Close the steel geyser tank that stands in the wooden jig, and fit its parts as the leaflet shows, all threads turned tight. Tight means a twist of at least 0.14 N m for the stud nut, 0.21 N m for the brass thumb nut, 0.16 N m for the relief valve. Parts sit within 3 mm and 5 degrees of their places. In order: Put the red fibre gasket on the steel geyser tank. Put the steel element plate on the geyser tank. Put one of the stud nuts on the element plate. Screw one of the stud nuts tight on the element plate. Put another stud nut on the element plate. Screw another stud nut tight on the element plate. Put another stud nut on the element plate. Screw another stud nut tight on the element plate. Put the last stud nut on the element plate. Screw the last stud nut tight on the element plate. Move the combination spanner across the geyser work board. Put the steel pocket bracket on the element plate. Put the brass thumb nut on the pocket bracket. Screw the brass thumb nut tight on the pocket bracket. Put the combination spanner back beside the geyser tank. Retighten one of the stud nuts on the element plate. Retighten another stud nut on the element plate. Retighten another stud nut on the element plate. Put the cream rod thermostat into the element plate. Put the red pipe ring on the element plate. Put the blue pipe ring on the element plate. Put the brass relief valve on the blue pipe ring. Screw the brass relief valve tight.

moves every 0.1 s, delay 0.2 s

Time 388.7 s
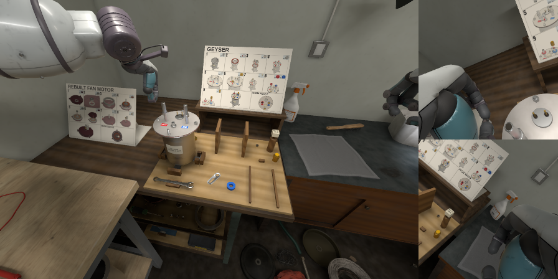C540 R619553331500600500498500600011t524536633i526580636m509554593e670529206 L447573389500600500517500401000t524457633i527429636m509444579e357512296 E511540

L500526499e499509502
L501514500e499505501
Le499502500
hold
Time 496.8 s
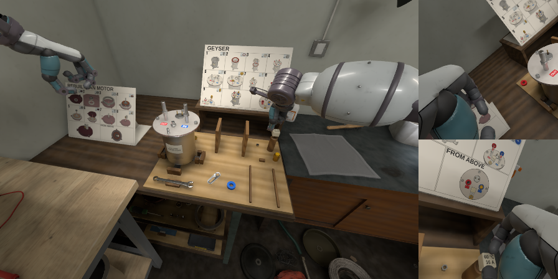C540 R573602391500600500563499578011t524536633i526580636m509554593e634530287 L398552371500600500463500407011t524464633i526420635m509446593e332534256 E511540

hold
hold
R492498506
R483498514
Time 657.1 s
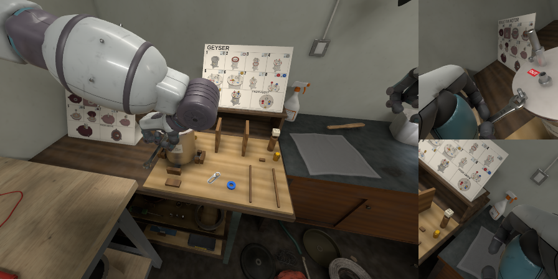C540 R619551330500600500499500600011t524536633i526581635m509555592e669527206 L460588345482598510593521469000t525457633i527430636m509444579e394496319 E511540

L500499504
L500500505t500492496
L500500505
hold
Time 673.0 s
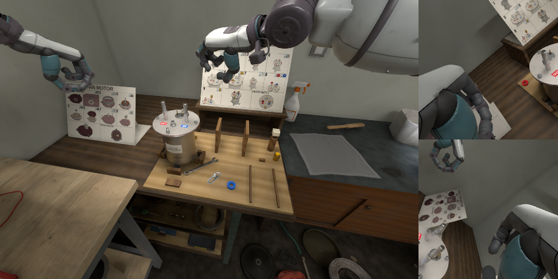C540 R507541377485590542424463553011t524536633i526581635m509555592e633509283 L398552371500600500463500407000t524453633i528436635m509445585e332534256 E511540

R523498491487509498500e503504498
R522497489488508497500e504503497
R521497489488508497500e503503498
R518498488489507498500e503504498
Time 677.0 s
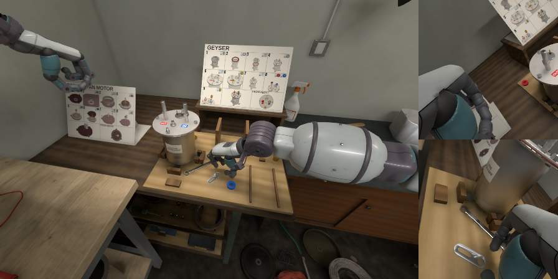C540 R514630353500600500427500568021t524530633i525587635m509555592e635560284 L398552371500600500463500407000t524453633i528436635m509445585e332534256 E511540

hold
R491505498
R482511497
R481516497
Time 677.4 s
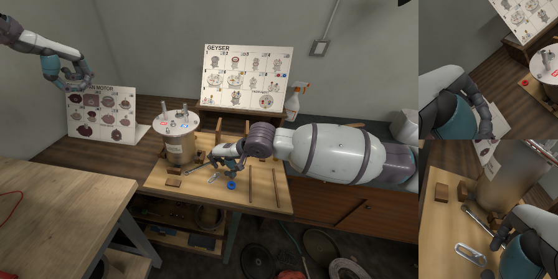C540 R513631353500600500427500568021t524530633i525587635m509555592e634561285 L397551371500600500463500407000t524453633i528436635m509445585e332534256 E511540

R487516498
R494511499
hold
hold
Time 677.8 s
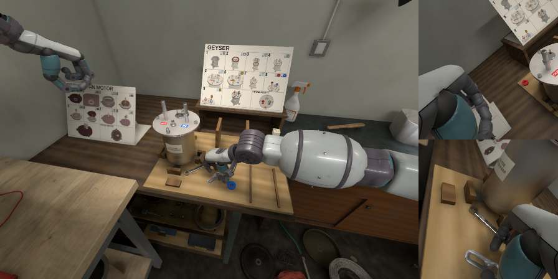C540 R507637352500600500427500568021t524530633i525587635m509555592e630566287 L398552371500600500463500407000t524453633i528436635m509445585e332534256 E511540

hold
hold
R500502500
R500504500
R500505499
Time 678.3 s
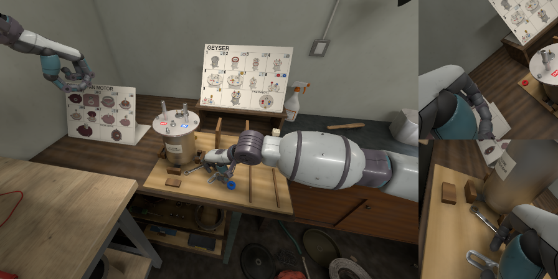C540 R507637352500600500427500568021t524530633i525587635m509555592e630566287 L398552371500600500463500407000t524453633i528436635m509445585e332534256 E511540

R500505499
R500505500
R500505501
R500505500
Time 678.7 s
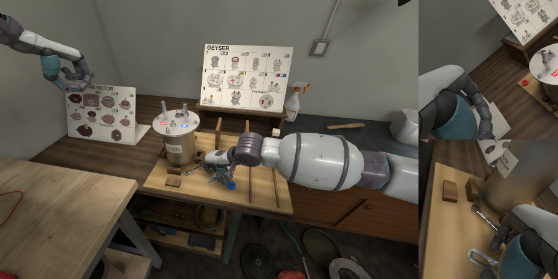C540 R507639352500600500427500568021t524530633i525587635m509555592e630567287 L398552371500600500463500407000t524453633i528436635m509445585e332534256 E511540

R500506500
R500500500
hold
R500500500
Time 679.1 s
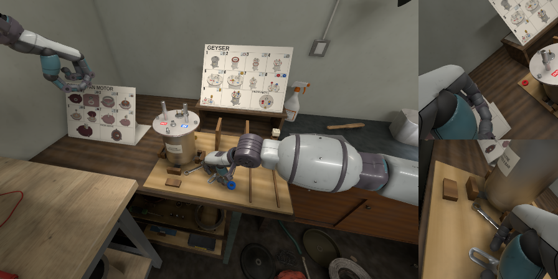C540 R507640352499600500427499568020t524530633i525586634m509555592e630568287 L398551371500600500463500407000t524453633i528436635m509445585e332534256 E511540

hold
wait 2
Rt500503500i500497500
Rt500505500i501495500
hold
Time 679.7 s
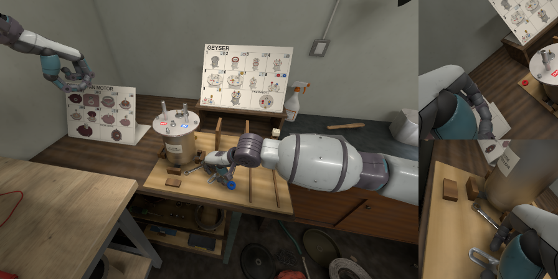C540 R507640352500600500427500568020t524530633i525586635m509555592e630568287 L397552371500600500463500407000t524453633i528436635m509445585e332534256 E511540

Ri501495500
Ri500495500
Rt500501500i500495500
Rt500502500i501496500
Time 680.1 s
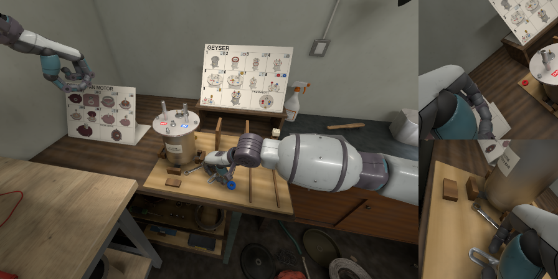C540 R507640352500600500427500568012t524535633i526580635m509555592e630568287 L398552371500600500463500407000t524453633i528436635m509445585e332534256 E511540

Rt500503500i501496500
Rt500504500i501496500
Rt500500499i500499500
Rt500502499i500498499m500500499
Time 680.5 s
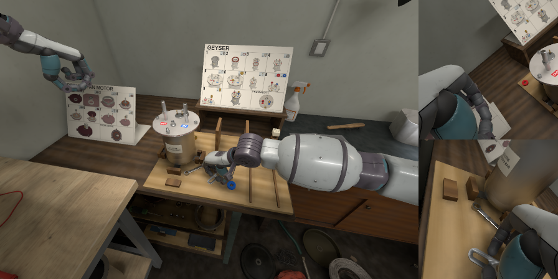C540 R507640352500600500427500568009t524536634i527576636m509555592e629568287 L398552371500600500463500407000t524453633i528436635m509445585e332534256 E511540

Rt500504498i500496498m500499496
R500502500
Rt501506498i501494498m500500496
Rm500500496
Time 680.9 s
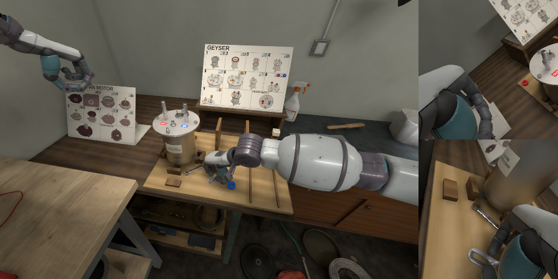C540 R507640352500600500427500568008t524536633i526576635m509554589e629568287 L398552371500600500463500407000t524453633i528436635m509445585e332534256 E511540

Rm500500496
Rm500500496
hold
Rm500500496
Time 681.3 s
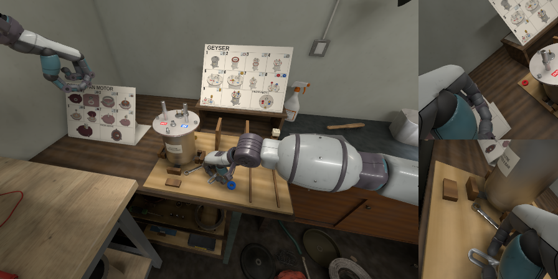C540 R507640352500600500427500568008t524536633i527576635m509554584e629568287 L398552371500600500463500407000t524453633i528436635m509445585e332534256 E511540

hold
hold
R500489500m500501498
R500475499
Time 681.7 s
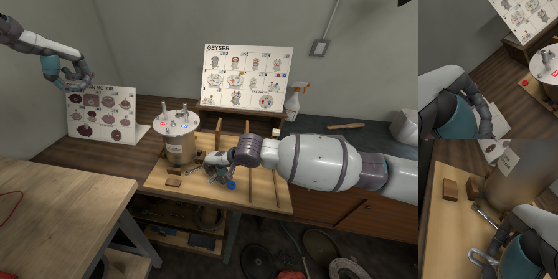C540 R507640352500600500427500568008t524536633i527576635m509554580e629568287 L398552371500600500463500407000t524453633i528436635m509445585e332534256 E511540

R500460500
R500453499e504473503
R499447500e504468504
R498445501e501469505
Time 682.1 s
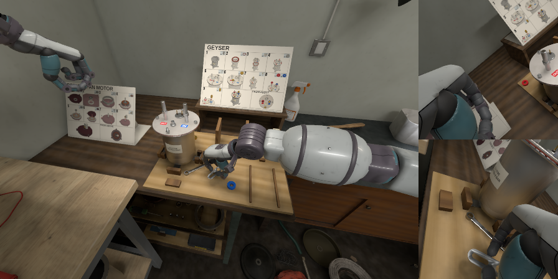C540 R507628352500600500427500568009t524536634i527575636m509555579e630564287 L397552371500600500463500407000t524453633i528436635m509445585e332534256 E511540

R493446503e498472507
R487447505499499500500e492472511
R480452508499495500500e485474516
R475457511500491500500e479477519
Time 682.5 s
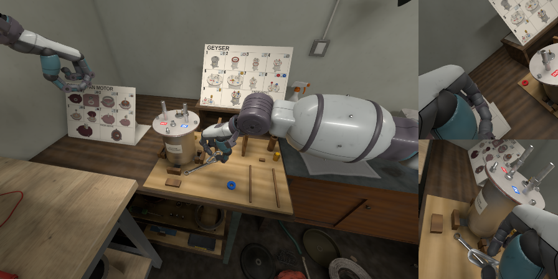C540 R504602353500600500427500568009t524536634i527575636m509555579e630548291 L397552371500600500463500407000t524453633i528436635m509445585e332534256 E511540

R468464514500486500500e473483522
R463468516500483500500e466487525
R458474518500482500500e460492527
R456479519500482500500e456496527
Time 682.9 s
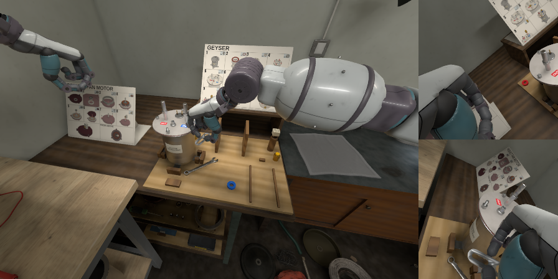C540 R491586359500600500415500553009t524536634i527575636m509555579e618540300 L398552371500600500463500407000t524453633i528436635m509445585e332534256 E511540

R459484518500482500500e457499524
R464488515500483500500e460501520
R471491512500486500500e465502516
R476494510500490501500e471502512
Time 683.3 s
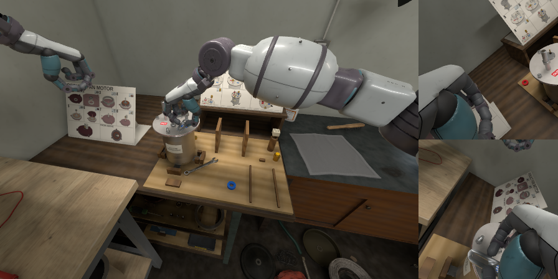C540 R474579366500600500404500529009t524536634i527575636m509555579e600539311 L398552371500600500463500407000t524453633i528436635m509445585e332534256 E511540

R481501509
R484505508501499500500
R490506504
hold
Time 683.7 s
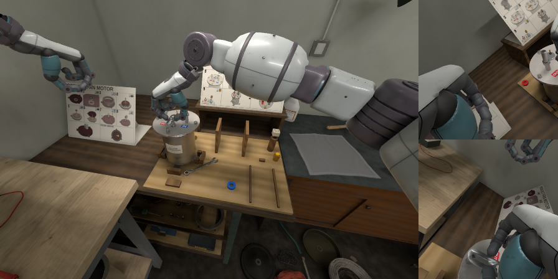C540 R465579370500600499402500520009t524536634i527575636m509555579e589540315 L398552371500600500463500407000t524453633i528436635m509445585e332534256 E511540

hold
hold
hold
hold
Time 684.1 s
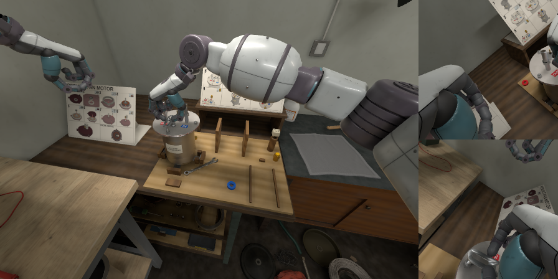C540 R464579370500600500402500520009t524536634i527575636m509555579e589541315 L398552371500600500463500407000t524453633i528436635m509445585e332534256 E511540

R500502501
R501504501
R502506500
R502506500
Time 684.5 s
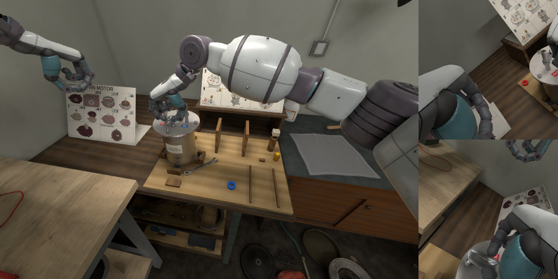C540 R465580370500600500402500520009t524536634i527575636m509555579e589541315 L398552371500600500463500407000t524453633i528436635m509445585e332534256 E511540

R501505500500501500500
R500505500
R500506500
R500506500
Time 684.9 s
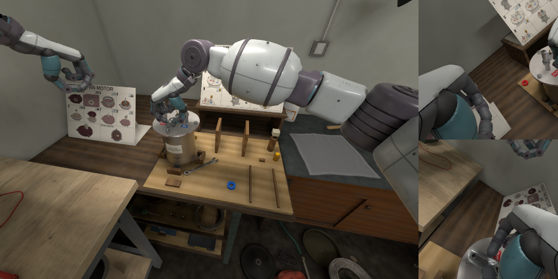C540 R465582370500600500402500521009t524536634i527575636m509555579e589542315 L398552371500600500463500407000t524453633i528436635m509445585e332534256 E511540

R500506500
R500506500
R500507500
R500506500m500501500
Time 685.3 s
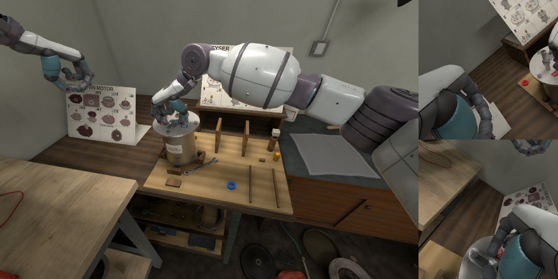C540 R465584370500600500402500521008t524536633i527575635m509555579e589543315 L398552371500600500463500407000t524453633i528436635m509445585e332534256 E511540

R500500500t500504499i500497499
Rt500505498m500500501
Rt501505498i500496499
hold
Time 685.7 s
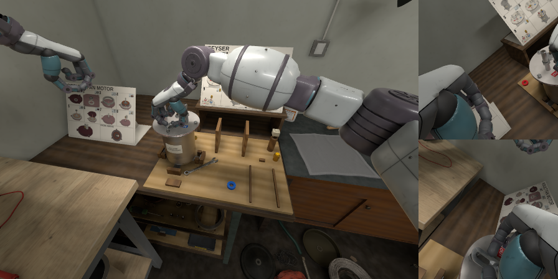C540 R465585370500600500402500521009t524536634i527575635m509556579e589544315 L398552371500600500463500407000t524453633i528436635m509445585e332534256 E511540

hold
hold
hold
R500500501t501504499i500498499m500500502
R500501502m500500503
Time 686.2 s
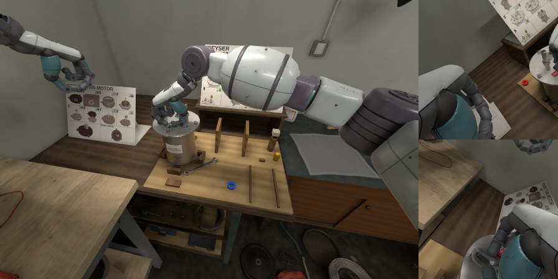C540 R465585370500600500402500521008t524536634i527574635m509555580e589544315 L398552371500600500463500407000t524453633i528436635m509445585e332534256 E511540

hold
R499501501t500505498i500497499
hold
R499501500t500506498i500496499m500500498
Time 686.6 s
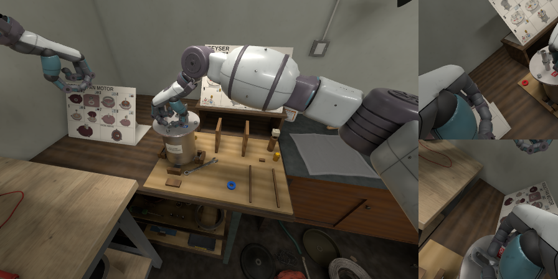C540 R465585371500600500402500521008t525536634i527574635m509555583e589544315 L398552371500600500463500407000t524453633i528436635m509445585e332534256 E511540

Rt500505498
R500501499i501496498m500500498
hold
R501501499t500504498i500498499m500500501
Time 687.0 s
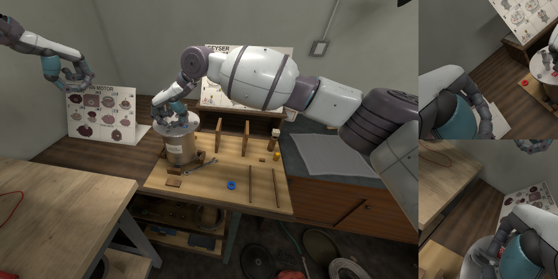C540 R465585370500600500402500521008t524536634i527575635m509555581e589544315 L398552371500600500463500407000t524453633i528436635m509445585e332534256 E511540

R501500499m500500502
R502500499
Rm500499502
R501501500
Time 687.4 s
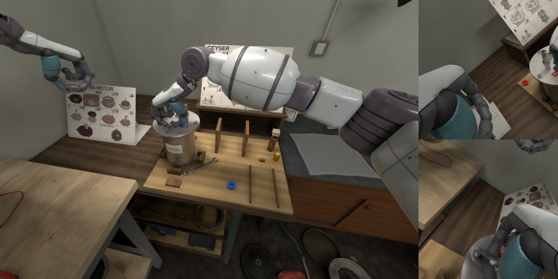C540 R465586370500600500402500521008t524537633i527575635m509555582e589545315 L398552371500600500463500407000t524453633i528436635m509445585e332534256 E511540

R501501501
R502501501
R501501501i501496499
R501501502
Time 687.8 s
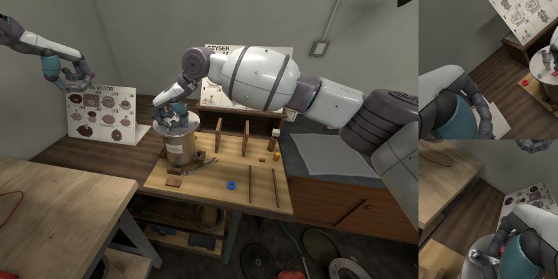C540 R465586370500600500402500521007t524538633i526575636m509554583e590545315 L398552371500600500463500407000t524453633i528436635m509445585e332534256 E511540

R500501502t501504499i501495498m500501499
R500501502t500504499
R499501502
hold
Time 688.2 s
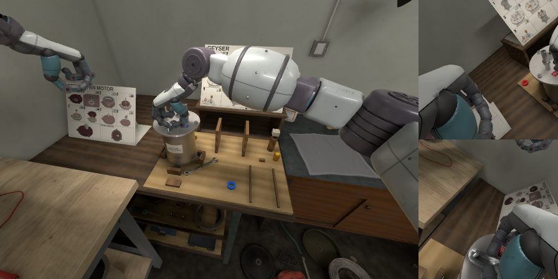C540 R465586371500600500402500521008t525537634i527575635m509555583e590545315 L398552371500600500463500407000t524453633i528436635m509445585e332534256 E511540

R499501501t500505498
R499501500
Rt500506497i500495498m500500499
R500501499t501507497m500500498
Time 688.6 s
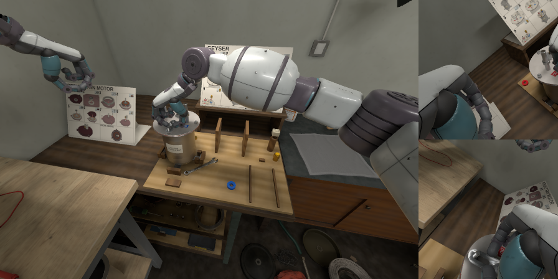C540 R465586371500600500402500521008t524537634i527574635m509555582e589545315 L398552371500600500463500407000t524453633i528436635m509445585e332534256 E511540

hold
hold
Ri501494497m500500498
R500502500
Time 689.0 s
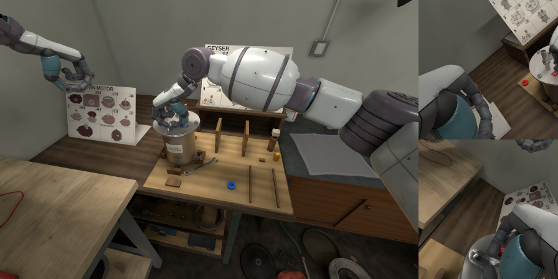C540 R465586370500600500402500521008t524537634i527575636m509555581e590545315 L398552371500600500463500407000t524453633i528436635m509445585e332534256 E511540

R500503500
R500503500
hold
R500502500
hold
